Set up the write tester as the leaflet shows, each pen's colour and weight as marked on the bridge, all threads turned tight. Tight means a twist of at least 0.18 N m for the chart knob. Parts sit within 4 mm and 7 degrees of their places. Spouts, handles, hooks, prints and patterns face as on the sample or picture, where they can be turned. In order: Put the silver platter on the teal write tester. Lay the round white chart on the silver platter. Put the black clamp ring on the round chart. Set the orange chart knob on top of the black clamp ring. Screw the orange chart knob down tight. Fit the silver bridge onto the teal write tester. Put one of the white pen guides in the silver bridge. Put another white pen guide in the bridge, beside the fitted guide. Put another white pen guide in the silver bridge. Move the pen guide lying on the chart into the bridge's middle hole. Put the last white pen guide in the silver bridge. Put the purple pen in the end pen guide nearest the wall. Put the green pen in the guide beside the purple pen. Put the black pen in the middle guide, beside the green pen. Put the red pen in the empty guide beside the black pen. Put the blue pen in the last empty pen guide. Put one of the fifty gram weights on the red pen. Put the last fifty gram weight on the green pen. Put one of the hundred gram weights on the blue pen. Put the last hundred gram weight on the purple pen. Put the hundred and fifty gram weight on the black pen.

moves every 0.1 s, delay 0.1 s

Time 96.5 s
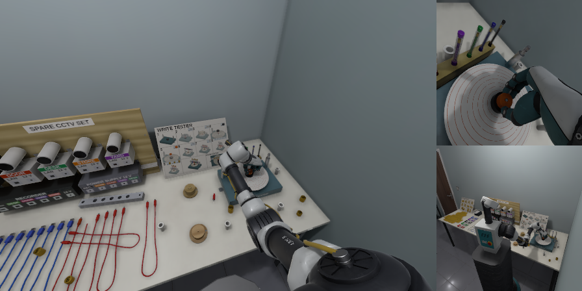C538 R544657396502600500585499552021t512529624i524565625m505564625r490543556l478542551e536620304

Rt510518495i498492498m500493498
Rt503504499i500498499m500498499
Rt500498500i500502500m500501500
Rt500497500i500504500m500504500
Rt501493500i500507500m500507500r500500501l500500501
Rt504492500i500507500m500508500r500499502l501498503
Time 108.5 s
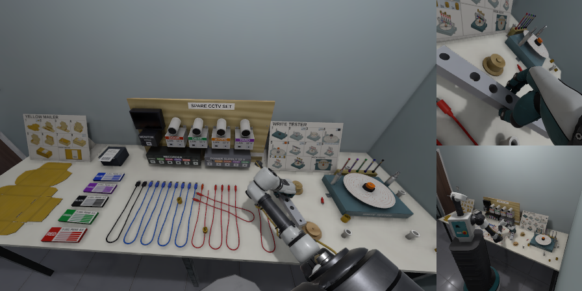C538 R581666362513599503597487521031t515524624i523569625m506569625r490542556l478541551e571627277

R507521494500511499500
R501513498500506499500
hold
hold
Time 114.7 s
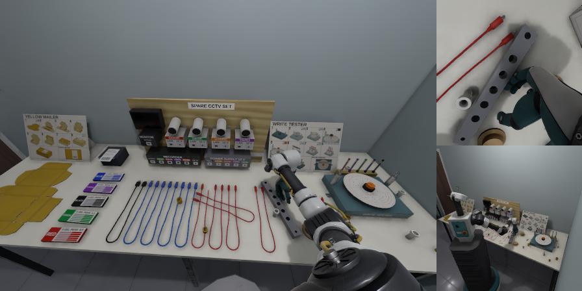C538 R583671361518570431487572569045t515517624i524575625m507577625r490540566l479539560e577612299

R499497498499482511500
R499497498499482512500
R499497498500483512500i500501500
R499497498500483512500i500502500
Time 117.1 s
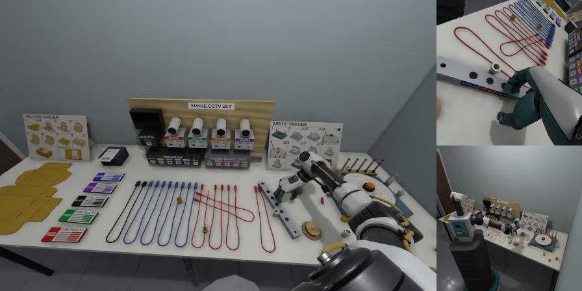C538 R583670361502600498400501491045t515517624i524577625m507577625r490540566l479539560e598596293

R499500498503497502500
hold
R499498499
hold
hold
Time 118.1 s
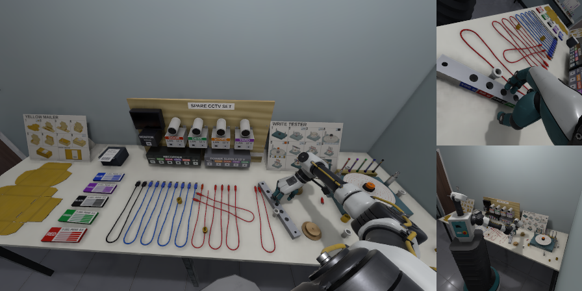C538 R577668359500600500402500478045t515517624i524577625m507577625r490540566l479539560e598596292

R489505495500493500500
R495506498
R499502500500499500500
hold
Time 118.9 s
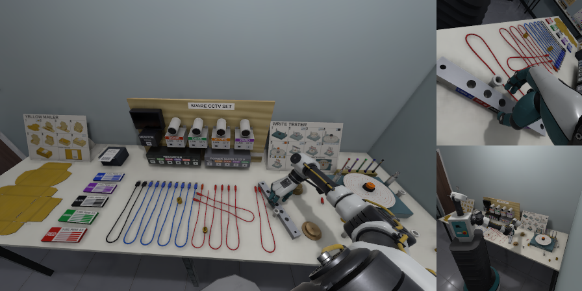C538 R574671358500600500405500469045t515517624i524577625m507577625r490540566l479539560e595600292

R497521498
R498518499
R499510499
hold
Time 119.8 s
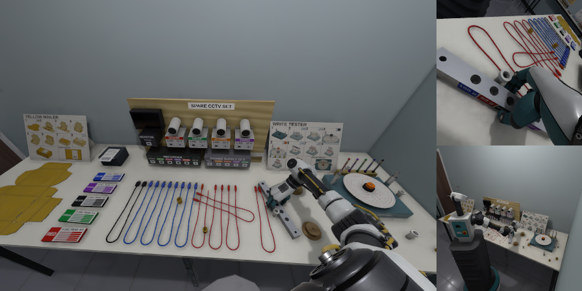C538 R573678357500600500405500469038t515520624i524573625m506573625r490540566l479539560e591605293

Rt500504500i500496500m500495500
Rt500499500i500496500m500495500
Rt500501499i499501500m500499499
Rt501511498i499497499m500495498r500500499l500500499
Rt502522495i499493498m499491496r500500497l500500497
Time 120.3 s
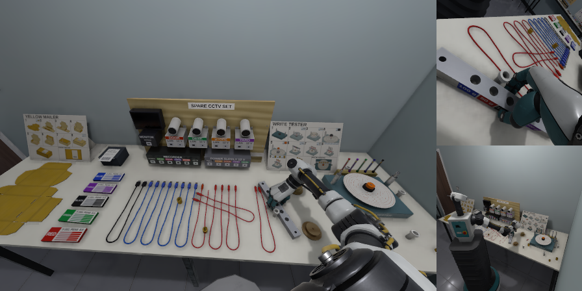C538 R573678357500600500405500469033t515521624i524570625m507570625r490540566l479539560e591605293

Rt502527492i499488497m499487495l501500497
Rr500500497
Ri498488497m500487495r500500497l501501497
hold
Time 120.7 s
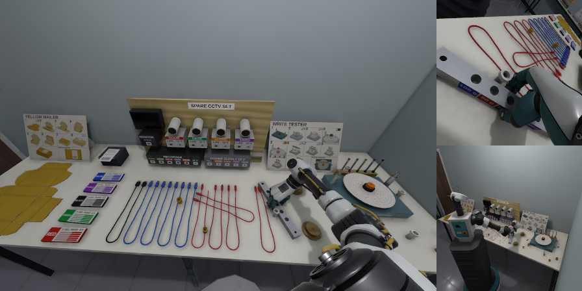C538 R573678357500600500405500469030t515524624i524569625m506569625r490540562l479539556e590605293

Rr500500497
Rr500500497l500500498
hold
R499494499500501499500r500501498l500500498
R499487500499503498500
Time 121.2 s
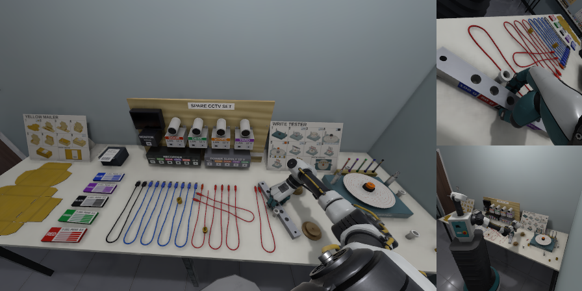C538 R573678357500600500405500469030t515524624i523569625m507569625r491540558l479540553e591605293

R499478501498507495500
R498472501498512492500i499488497r499501499l500501499
R498467501498516490500
R497467502498518490500
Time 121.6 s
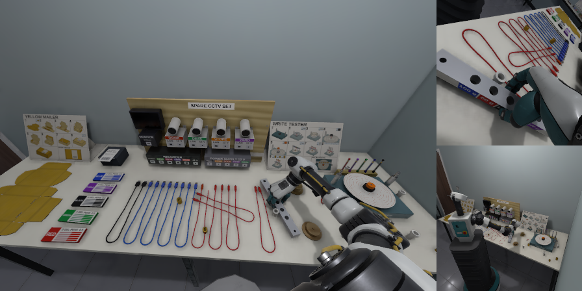C538 R573672357507600497402507480030t515524624i523569625m507569625r490541557l479540552e597599290

R497467505498519491500r500501499l500501499
R497470507498520492500
R498471510499520493500
R498473513500520493500
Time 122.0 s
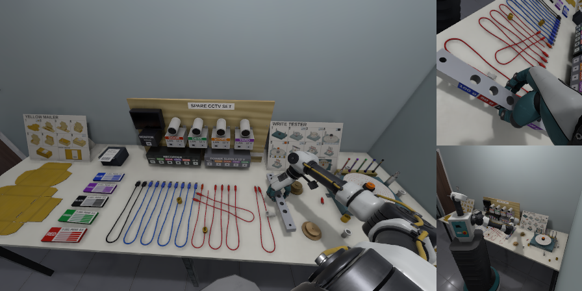C538 R573661360518598491402518505030t515524624i524569625m507569625r490542556l478541551e604589290

R497476517500520493500
R497480520501520494500
R496483523501521495500
R497484524502521496500
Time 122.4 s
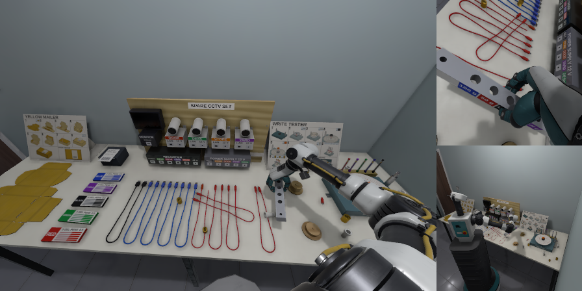C538 R573653366523596487408526530030t515524624i524569625m507569625r490542556l478541551e603589292

R497484524503521496500
R498484524504520497500
R498484523504520498500
R497485523504520499500
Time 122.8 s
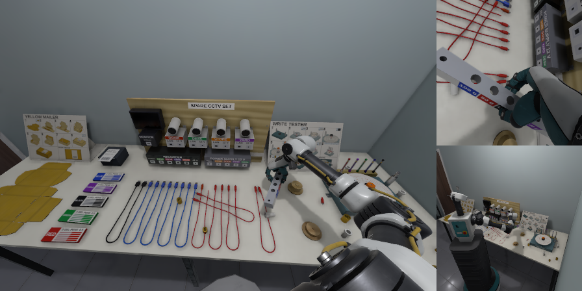C538 R572648376523596483421528555030t515524624i524569625m507569625r490542556l478541551e598594295

R498485523505521499500
R498485523505521500500
R498484523506520501500
R498484522506520501500
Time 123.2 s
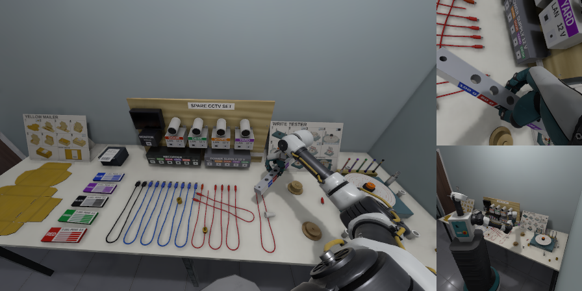C538 R572644385518597483439525575030t515524624i524569625m507569625r490542556l478541551e593597298

R498484522507520502500
R498484522508520503500
R499484522508519504500
R499484521508519504500
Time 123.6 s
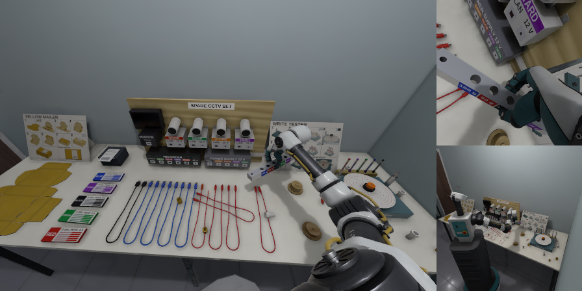C538 R571639394511599488461515591030t515524624i524569625m507569625r490542556l478541551e589600300

R499485520508517505500
R499485518508516505500
R499487514507513505500
R499489510505510503500
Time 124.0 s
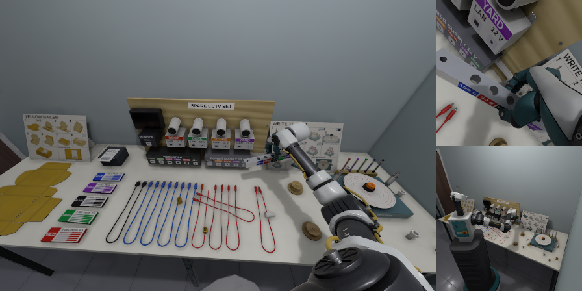C538 R571635402503600496482504598030t515524624i524569625m507569625r490542556l478541551e585601302

R499493505503505502500
R499494501502502501500
hold
hold
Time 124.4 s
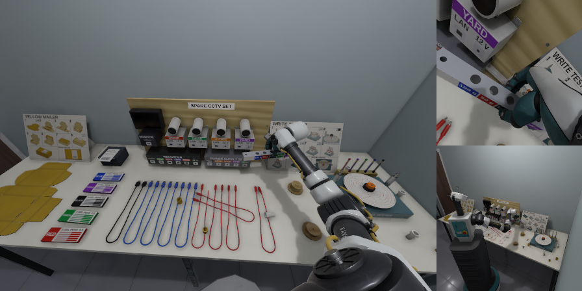C538 R570634405500600500488500599030t515524624i524569625m507569625r490542556l478541551e585602302

hold
hold
hold
B499499500
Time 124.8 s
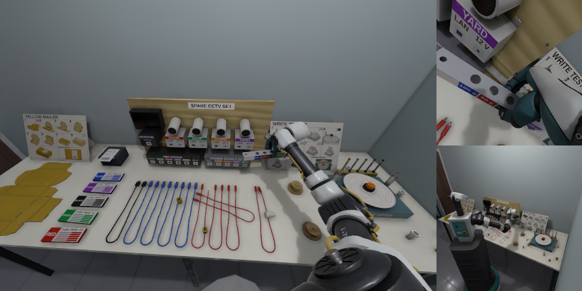C538 R570634405500600500488500599030t515524624i524569625m507569625r490542556l478541551e585602302

B497496498
B495491496
B492487494
B489482493
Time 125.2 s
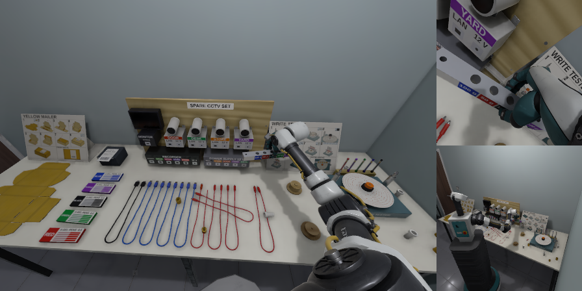C538 R571634405500600500488500599030t515524624i524569625m507569625r490542556l478541551e588601302

B485478491
R500496498 B483474489
B481471488
B480469487
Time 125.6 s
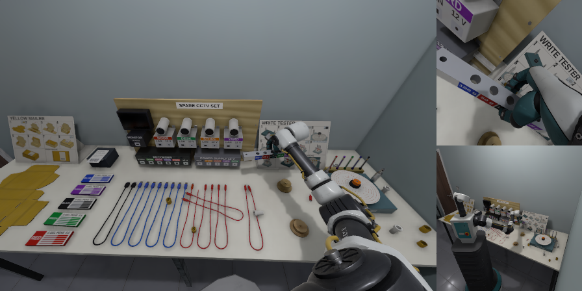C538 R571634405500600500488500599030t515524624i524569625m507569625r490542556l478541551e588601301

B478467486
B476464485
B475463485
B475463484
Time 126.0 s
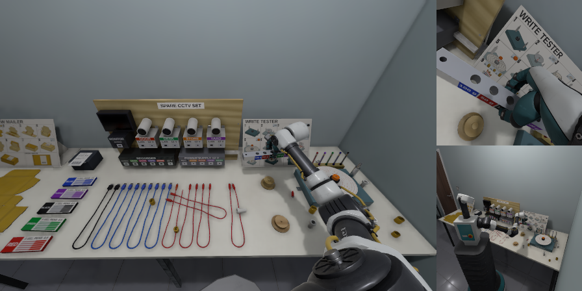C538 R571634405500600500488500599030t515524624i524569625m507569625r490542556l478541551e589602301

B476463484
B476463484
B478466486
B479468487
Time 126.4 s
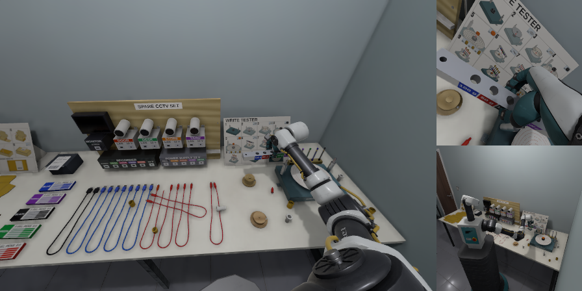C538 R570634405500600500488500599030t515524624i524569625m507569625r490542556l478541551e587602302

B480470488
B482472488
B484475489
B487479491
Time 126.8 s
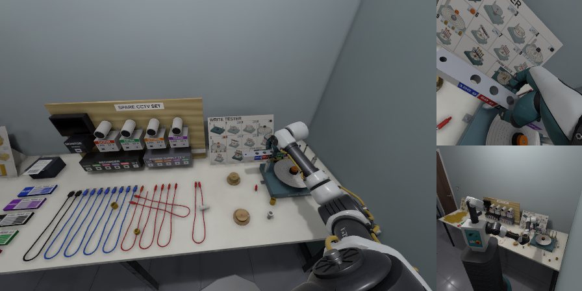C538 R570634405500600500488500599030t515524624i524569625m507569625r490542556l478541551e586602302

B490484494
B493489496
B495493497
hold
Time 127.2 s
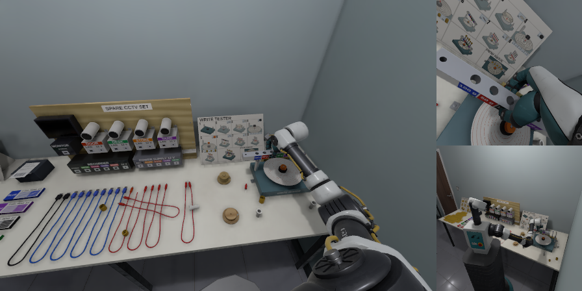C538 R570634405499600500488500599030t515524624i524569625m507569625r490542556l478541551e584602302

hold
hold
hold
hold
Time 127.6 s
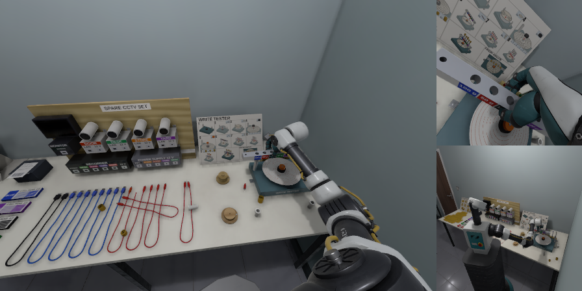C538 R570634405500600500488500599030t515524624i524569625m507569625r490542556l478541551e585602302

hold
hold
hold
hold
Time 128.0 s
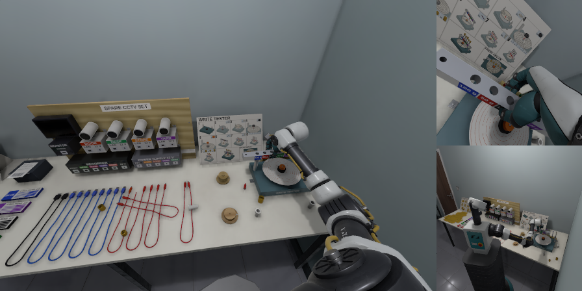C538 R570634405500600500488500599030t515524624i524569625m507569625r490542556l478541551e585602302

R507495503
R517494508
R531493515
R538493518
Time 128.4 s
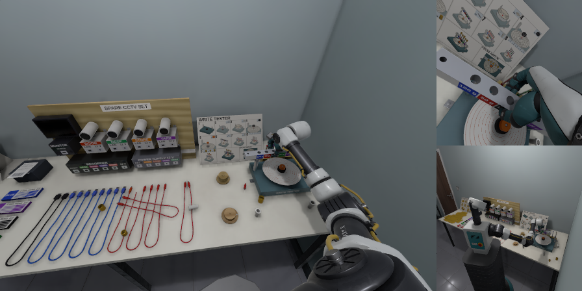C538 R576634408500600500488500599030t515524624i524569625m507569625r490542556l478541551e584600305

R538496518
R531501515500501499500
R518507508
R507510502
